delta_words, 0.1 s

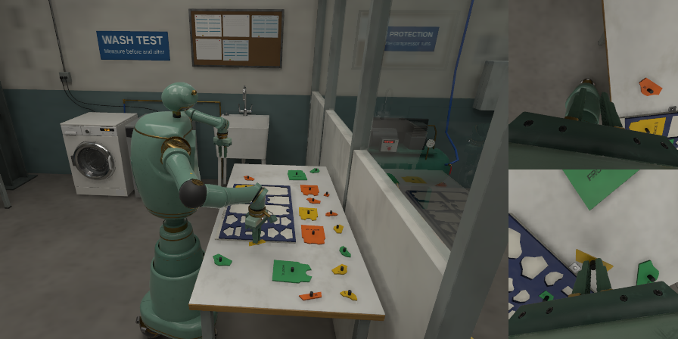R 18 767 1082, 0 100 0, -49 0 -87, 11. L -197 702 1908, 0 100 1, 90 1 -43, 26. Base. Camera 827, 0 39 92, 100 -1 0

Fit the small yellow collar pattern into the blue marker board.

R right 4 up 14 away 47 cw 18 tipleft 1 close 11 L right 0
